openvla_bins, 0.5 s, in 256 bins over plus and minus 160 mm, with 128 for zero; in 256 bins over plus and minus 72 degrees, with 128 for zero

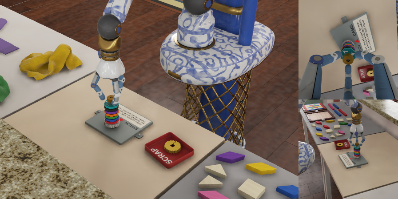R -125 -9 1514, -2 83 55, 99 8 -8, 39, tips 0 -28 146, 24 14 146, -24 14 146. Base. Camera 980, 2 -83 -56

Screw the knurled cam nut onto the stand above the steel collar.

128 129 129 130 68 87 51 128 131 128 124 126 128 131 126 128 128 128 128
